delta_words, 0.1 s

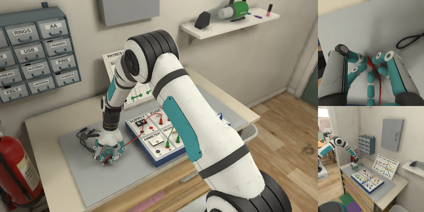R -206 789 618, -15 96 -25, 49 29 82, 36, tips 0 -26 132, 16 -5 141, 15 21 133, -15 21 133, -18 -6 141. Base. Camera 811, 1 63 77, 100 -1 0

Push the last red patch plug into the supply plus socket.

R down 3t500500499i498500500m500500500r500500500l501501499 B500500500
